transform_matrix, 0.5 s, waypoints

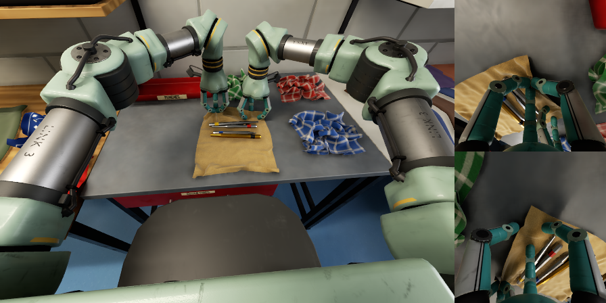R 601 -141 795, 0 0 -100, -100 7 0, 44, tips 0 -30 147, 26 15 146, -26 15 146. L 607 -6 819, -1 0 -100, 100 -6 -1, 0, tips 0 9 143, 7 -3 142, -7 -4 143. Base. Head -5 51. Camera 101 -7 1207, 62 -5 -78, -8 -100 0
right matrix: -0.067 -0.998 0.001 0.601 -0.998 0.067 -0.001 -0.141 0.001 -0.001 -1.000 0.795; gripper: 0.044; thumb: 0.000 -0.030 0.147; index: 0.026 0.015 0.146; middle: -0.026 0.015 0.146
left matrix: 0.062 0.998 -0.011 0.607 0.998 -0.062 0.000 -0.006 -0.001 -0.011 -1.000 0.819; gripper: 0.000; thumb: 0.000 0.009 0.143; index: 0.007 -0.003 0.142; middle: -0.007 -0.004 0.143
base: 0.000 0.000 0.000
head: -0.082 0.897

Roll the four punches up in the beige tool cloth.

right matrix: -0.067 -0.998 0.001 0.601 -0.998 0.067 -0.001 -0.141 0.001 -0.001 -1.000 0.789; gripper: 0.005; thumb: 0.000 -0.015 0.143; index: 0.009 0.006 0.141; middle: -0.009 0.006 0.141
left matrix: 0.052 0.999 0.001 0.608 0.999 -0.052 0.001 -0.007 0.001 0.001 -1.000 0.818; gripper: 0.020; thumb: 0.000 -0.012 0.129; index: -0.018 0.010 0.122; middle: 0.019 0.010 0.121
base: 0.001 0.000 0.000
